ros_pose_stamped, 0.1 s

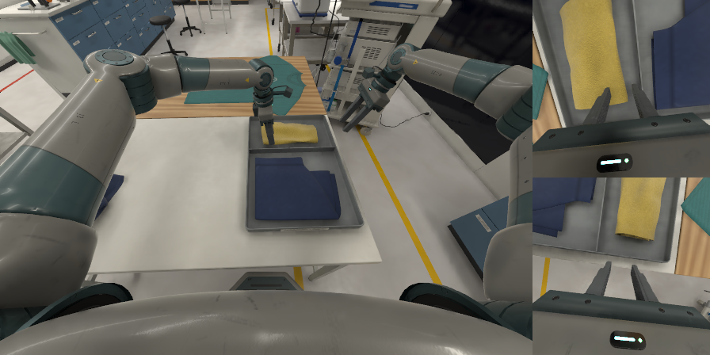R 734 -328 908, 3 35 -94, 100 3 4, 47. L 703 -23 870, 5 -16 -99, -100 -3 -4, 50. Base. Head 0 54. Camera 129 -2 1382, 58 0 -82, 0 -100 0
right_pose: {position: {x: 0.7344, y: -0.3283, z: 0.9082}, orientation: {x: -0.684, y: -0.707, z: -0.137, w: 0.115}}
right_gripper: {position: 0.0466}
left_pose: {position: {x: 0.7027, y: -0.0229, z: 0.8698}, orientation: {x: 0.715, y: -0.694, z: 0.074, w: 0.041}}
left_gripper: {position: 0.0501}
base: {forward: 0.0000, left: 0.0000, turn_left: 0.000}
head: {pan: 0.000, tilt: 0.951}

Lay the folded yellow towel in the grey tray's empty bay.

right_pose: {position: {x: 0.7304, y: -0.2804, z: 0.9071}, orientation: {x: -0.689, y: -0.713, z: -0.116, w: 0.059}}
left_pose: {position: {x: 0.7047, y: -0.0170, z: 0.8791}, orientation: {x: 0.714, y: -0.696, z: 0.074, w: 0.020}}
base: {forward: -0.0001, left: 0.0000, turn_left: -0.001}
